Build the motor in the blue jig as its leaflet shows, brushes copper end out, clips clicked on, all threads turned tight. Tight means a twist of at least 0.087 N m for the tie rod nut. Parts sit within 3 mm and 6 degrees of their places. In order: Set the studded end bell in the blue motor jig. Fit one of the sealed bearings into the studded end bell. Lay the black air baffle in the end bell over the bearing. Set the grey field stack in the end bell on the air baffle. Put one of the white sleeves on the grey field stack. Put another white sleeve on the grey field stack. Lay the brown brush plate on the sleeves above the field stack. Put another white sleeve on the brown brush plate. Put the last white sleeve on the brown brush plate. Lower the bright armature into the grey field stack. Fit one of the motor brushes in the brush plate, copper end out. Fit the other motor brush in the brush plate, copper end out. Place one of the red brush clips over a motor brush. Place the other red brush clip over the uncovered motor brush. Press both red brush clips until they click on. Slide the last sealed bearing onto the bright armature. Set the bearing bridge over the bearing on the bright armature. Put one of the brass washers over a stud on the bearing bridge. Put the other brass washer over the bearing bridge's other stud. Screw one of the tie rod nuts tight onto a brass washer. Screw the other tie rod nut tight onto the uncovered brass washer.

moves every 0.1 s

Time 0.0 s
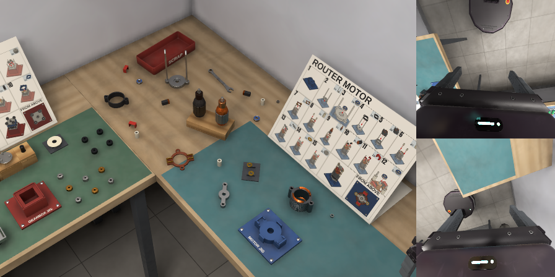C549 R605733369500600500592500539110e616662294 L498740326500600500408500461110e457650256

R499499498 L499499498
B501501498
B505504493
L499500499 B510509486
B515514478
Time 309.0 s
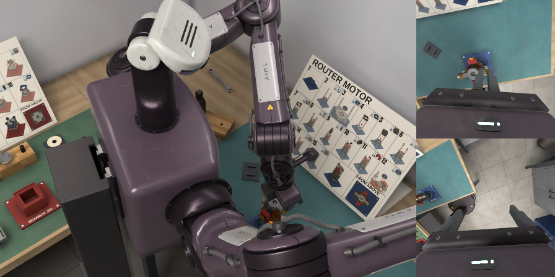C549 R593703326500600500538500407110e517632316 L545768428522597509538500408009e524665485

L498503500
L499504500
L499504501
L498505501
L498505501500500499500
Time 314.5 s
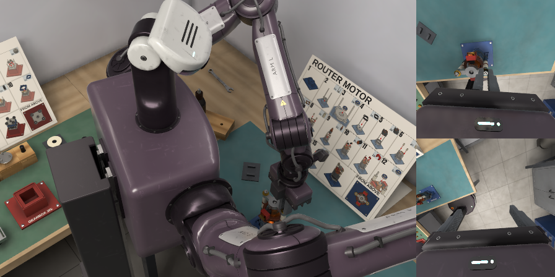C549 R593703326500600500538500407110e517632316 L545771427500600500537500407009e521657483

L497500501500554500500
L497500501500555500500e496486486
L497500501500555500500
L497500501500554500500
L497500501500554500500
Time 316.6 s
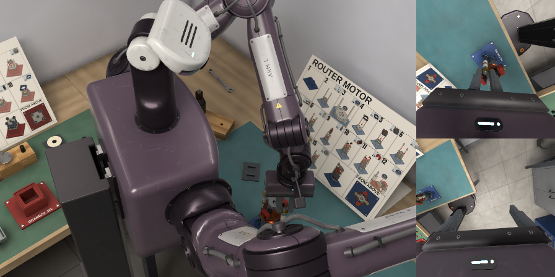C549 R593703326500600500538500407110e517632316 L544771427500600500400500494018e518648475

L499499500500451500500
L499500501500446500500
L499500501500445500500
L499499501500445500500
L498499500500445500500e505514510
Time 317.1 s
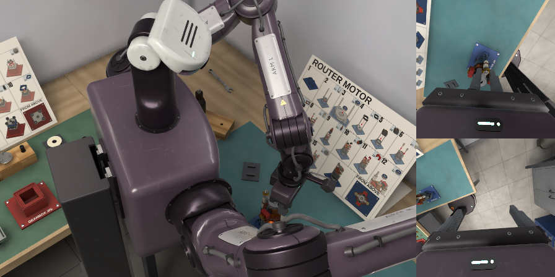C549 R593703326500600500538500407110e517632316 L545771428500600500454499411018e521657483

L498500500500446500500
L498500500500446500500
L498499501500445500500
L499499501501445500500e503514506
L499500501500445500500
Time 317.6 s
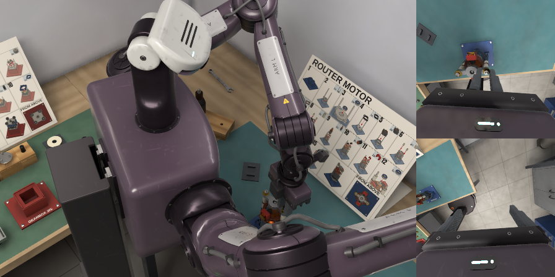C549 R593703326500600500538500407110e517632316 L545771427500600500553500415018e523665489

L499500500500445500500
L498499501500445500500e503515504
L498499501500445500500
L498500500500445500500
L499500500500445500500e502508500
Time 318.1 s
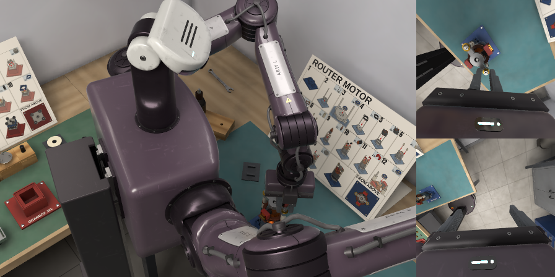C549 R593703326500600500538500407110e517632316 L544772427500600500600500504018e524674493

L499499501500445500500e501500497
L498499501500445500500e501503498
L498500501500445500500e500498499
L499500500500458500482
L498499500500480500500
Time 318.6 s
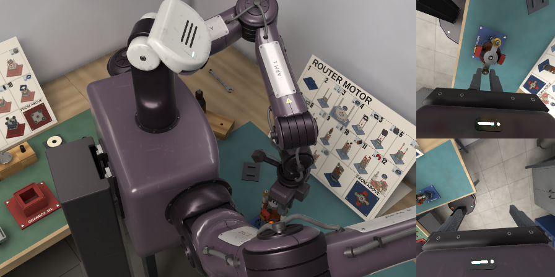C549 R593703326500600500538500407110e517632316 L545772427500600500559500580018e524674492

L498499501
hold
L499500500500500500500
hold
L499500501500512500500
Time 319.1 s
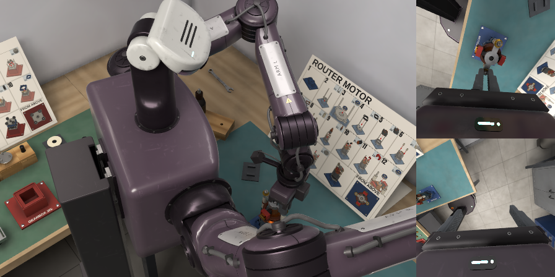C549 R593703326500600500538500407110e517632316 L545771427500600500560500580009e524674492

L499500501500535500500e499488496
L499500500500550500500
L498500500500554500500
L498500500500555500500e498484493
L498500500500555500500
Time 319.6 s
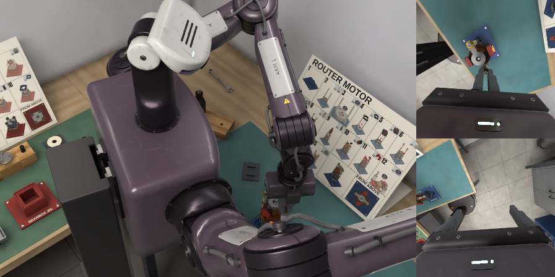C549 R593703326500600500538500407110e518632316 L545771428500600500600500498009e523667489

L498500500500555500500
L498500500500555500500e498485490
L497500500500555500500
L497500500500555500500
L497500500500555500500e497486488
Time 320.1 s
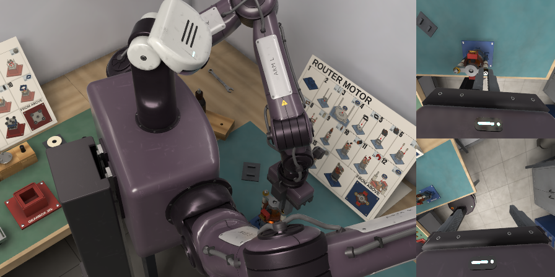C549 R593703326500600500538500407110e517632316 L545771427500600500548500412009e522659484

L497500501500555500500
L497500501500555500500e495484486
L497500501500555500500
L497500501500555500500
L497500501500555500500e495486483
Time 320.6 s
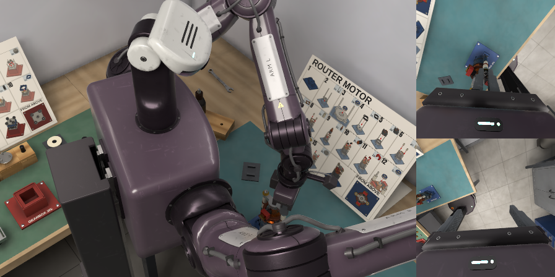C549 R593703326500600500538500407110e517632316 L545772427500600500448500415009e519650477

L497500502500555500500
L497500502500555500500e498495492
L497500502501555500500e502503500
L498500502501555500500e502502499
L498500502500554500500e501501498
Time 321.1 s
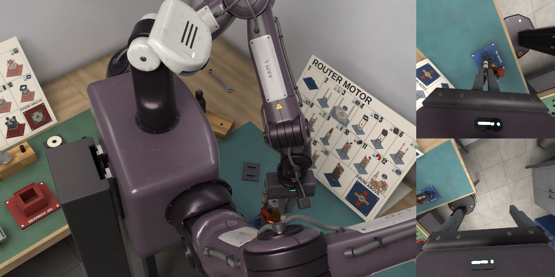C549 R593703326500600500538500407110e517632316 L545772427500600500400500503009e517647474

L498500502500554500500e501500498
L498500502500555499500e501500498
L498500502501555499500e501501499
L499500502501542500500e502503500
L499500502500520500500
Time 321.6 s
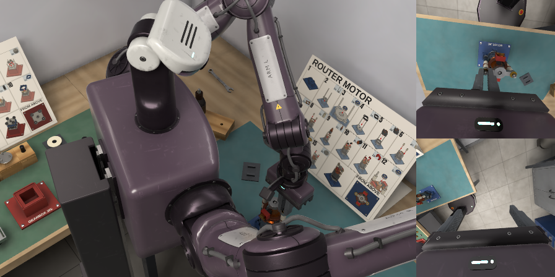C549 R593703326500600500538500407110e517632316 L545772427500600500437500578009e517647473

L499500502500505500500
hold
hold
L498500502500500500510
L498500502500500500509
hold
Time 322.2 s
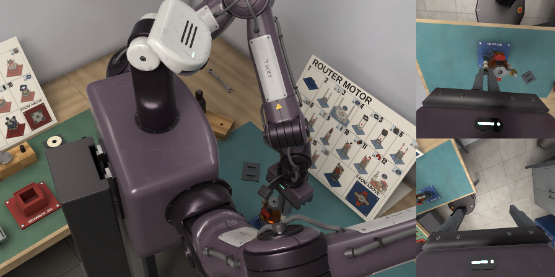C549 R593703326500600500538500407110e518632316 L545772427500600500442500581009e517647474

hold
hold
hold
L499499500500486500500
L499499500500463500500
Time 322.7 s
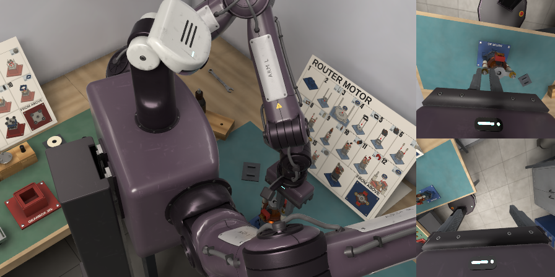C549 R593703326500600500538500407110e518632316 L544772428500600500429500570018e518648474

L499499500500448500500
L499499500500444499500
L499500501500443499500
L499500501500442500500e506516511
L498499500500442500500
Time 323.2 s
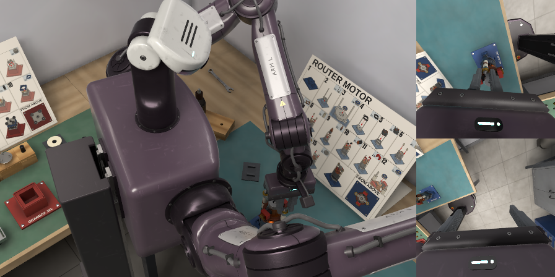C549 R593703326500600500538500407110e517632316 L545772428500600500404500471018e521656482

L498499500500443500500
L499500500500443500500
L499500501500443500500e504515508
L499499501500443500500
L499499500500443500500
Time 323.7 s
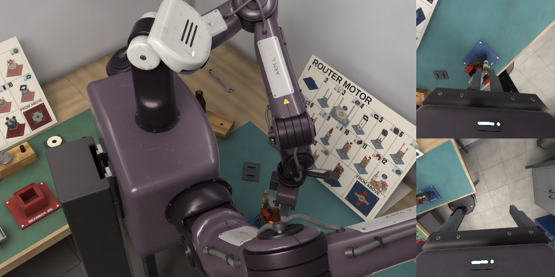C549 R593703326500600500538500407110e517632316 L545772427500600500482500402018e523664488

L498500500500443500500
L498500501500443500500e502515506
L498499501500443500500
L498499500500443500500
L499500501500443500500e501506501
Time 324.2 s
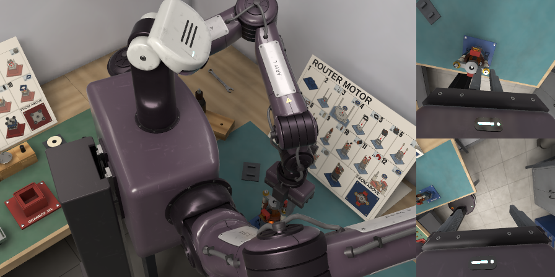C549 R593703326500600500538500407110e517632316 L545772427500600499579500438018e524674493

L499500501500443500500e501500497
L498499500501443500500e501498498
L498499500500442500500e501500497
L499500501500443500500e501503499
L498500501500443500500e500499500
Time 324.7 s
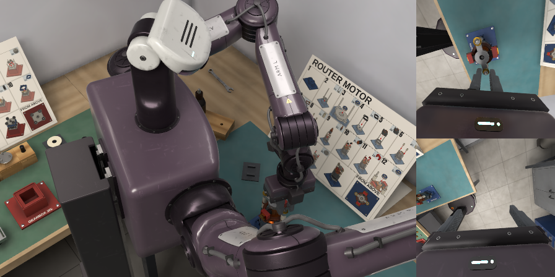C549 R593703326500600500538500407110e517632316 L545772427500600500591500541018e524674492

L498499501500442500500
L499499501500443500500e501500498
L499500500499456500482
L499499500500479500500e500498500
L498499501500494500500
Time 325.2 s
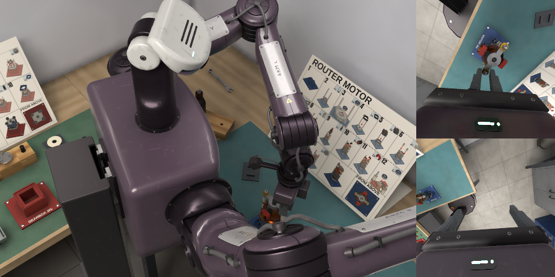C549 R593703326500600500538500407110e517632316 L545772427500600500540500592011e524674492

hold
hold
hold
L498500501500514500500
L498500501500537500500
L498500501500552500500e499486493
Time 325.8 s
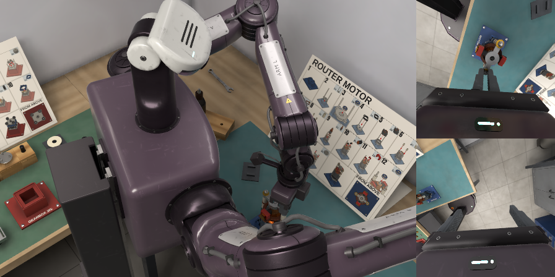C549 R593703326500600500538500407110e517632316 L545772427500600500562500578009e524672492

L498500501500556500500
L498500501500557500500
L498500501500557500500e498483489
L498500501500558499500
L498500501500558499500
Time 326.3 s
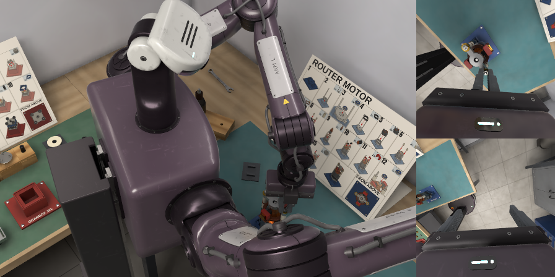C549 R593703326500600500538500407110e517632316 L545772427500600499598500482009e522663488

L497500501501557500500e498484487
L497500501501557500500
L497500501500557500500
L497500501500557500500e496484485
L497500501500558499500
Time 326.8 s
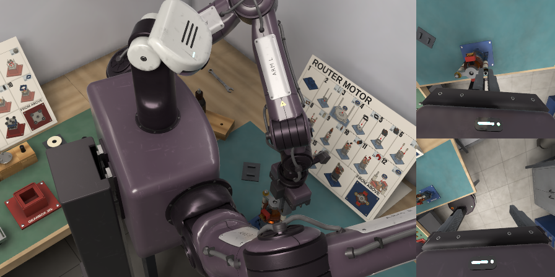C549 R593703326500600500538500407110e517632316 L545772427500600500530500404009e520654481

L497500501500558499500
L498500501501557500500e495486482
L498500501501557500500
L498500501500557500500e498494490
L498500501500557500500e501501498
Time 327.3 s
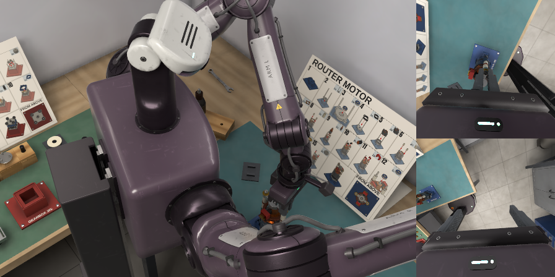C549 R593703326500600500538500407110e517632316 L545772427500600500437500422009e517647474

L498500502500558500500e501500497
L498500502500557500500e501501498
L498500501501557500500e502502499
L498500501501557500500e502502498
L498500502500557500500e501502500
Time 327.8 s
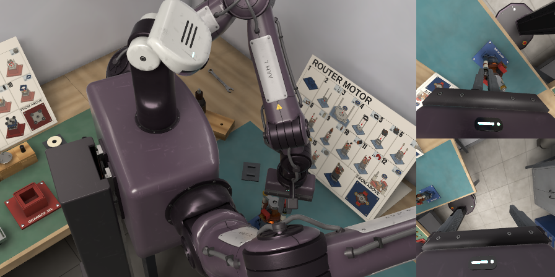C549 R593703326500600500538500407110e517632316 L545772427500600500402500521009e517647473

L498500502500557500500e502503501
L498500501500557500500e501500497
L498500501500557500500
L498500501500544500500
L498500501500521499500
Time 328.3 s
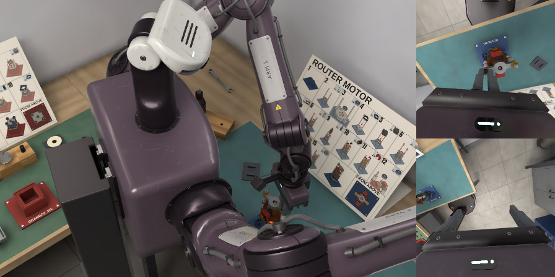C549 R593703326500600500538500407110e517632316 L545772427500600499476500597009e516645471

hold
hold
L498500501500500500510
L498500501500500500509
hold
hold
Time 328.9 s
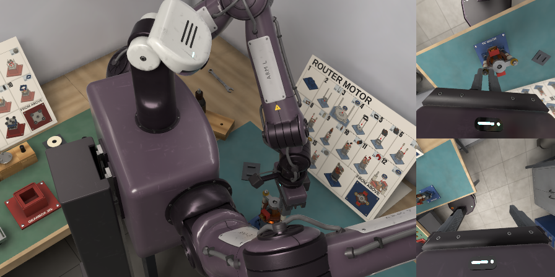C549 R593703326500600500538500407110e517632316 L545772427500600500481500598013e516645470

hold
hold
L499499500500496500500
L499499500500476500500
L499499500500454500500
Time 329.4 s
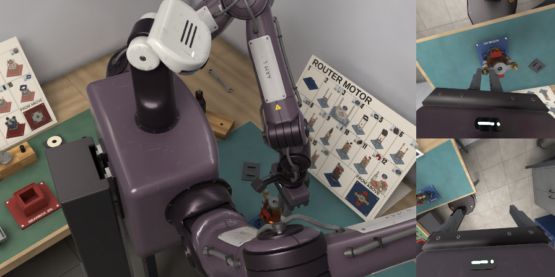C549 R593703326500600500538500407110e518632316 L545772427500600500456500590018e517646472

L499499501500445500500
L499499501500443500500
L498500501500443500500
L498500500500443500500
L499499500500443500500e505515511
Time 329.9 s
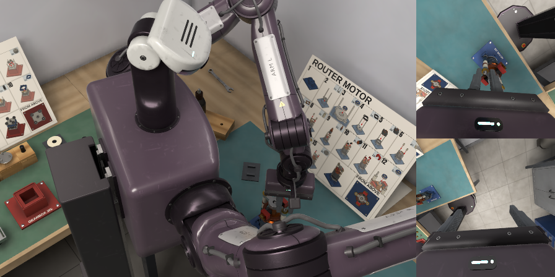C549 R593703326500600500538500407110e517632316 L545772427500600500400500503018e520654481

L499499500500443500500
L498500501500442499500
L498500501500442499500
L498500501500443500500e504515508
L499500501500443500500
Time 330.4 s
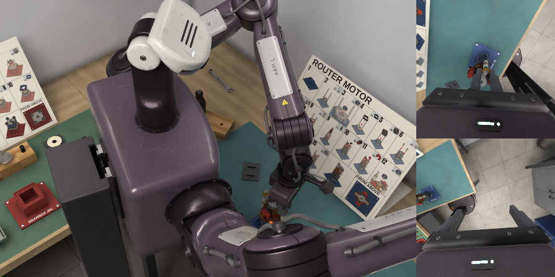C549 R593703326500600500538500407110e517632316 L544772428500600500451500413018e522663487

L499499500500443500500
L499499500500443500500
L498500500500443500500e503516506
L498500501500443500500
L498499501500443500500
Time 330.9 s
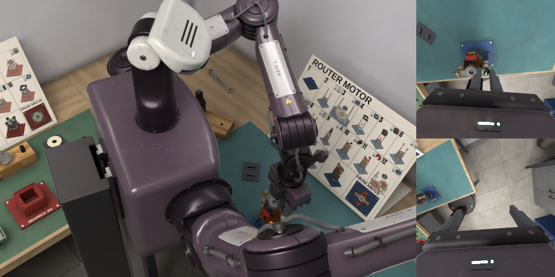C549 R593703326500600500538500407110e517632316 L545772428500600500555500416018e524672492

L499499501500443500500e501505500
L499500501500443500500e500498499
L498500500500443500500e501502499
L498499500500443500500e501501498
L499499501500442500500
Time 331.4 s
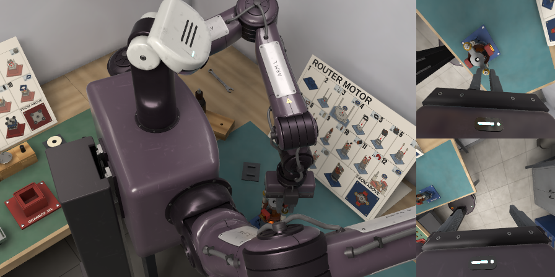C549 R593703326500600500538500407110e517632316 L545772427500600500600500509018e524674492

L499500501500442500500e500499500
L499500501500447500482
L498499500500467500500
L498499500e500500500
hold
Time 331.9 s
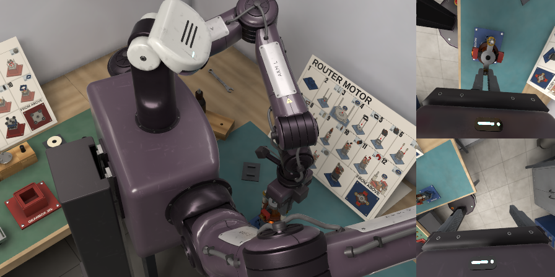C549 R593703326500600500538500407110e517632316 L545772427500600500575500566010e524675493

L499499500500500500500
hold
L498499500500504500500
L499499500500524500500
L498499500500546500500
L498499500500555499500e499485494
